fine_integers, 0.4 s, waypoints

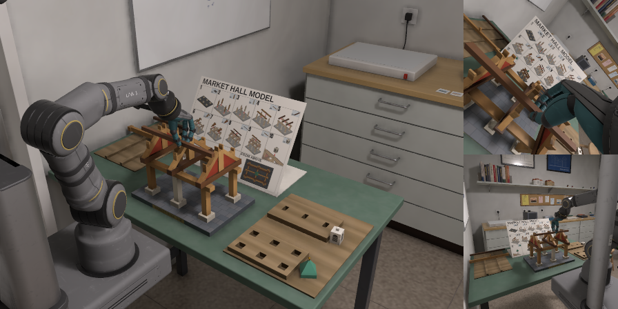R 366 32 228, 0 1 -100, 100 -1 0, 7, tips 13 29 104, 18 49 105, 4 49 105. Base. Camera -443 -777 803, 69 54 -48, 62 -79 0
36635,3213,22813,-22234,-22018,-128,746,1293,2898,10411,1759,4873,10547,362,4935,10498,0,0,0

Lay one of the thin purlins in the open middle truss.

36449,2903,21350,-22255,-21996,-60,0,1391,4048,10027,1716,4112,10286,391,4634,10379,-9,-24,-1
